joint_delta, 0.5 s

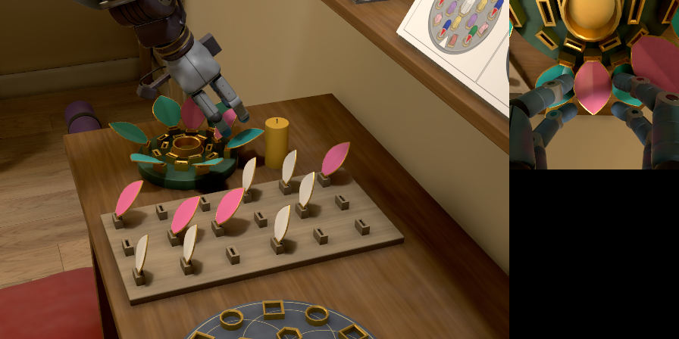R joints 56 36 86 -26 34 -42, 678 -640 76, 5 -50 -86, 100 9 0, 40, tips 18 -29 146, 18 28 147, -18 27 147, -18 -28 146. Torso joints 198. Base. Camera -421 -296 678, 80 -29 -52, -34 -94 0

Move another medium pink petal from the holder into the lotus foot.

R497485507504508497501t500499500i500501500m500501500r500499500
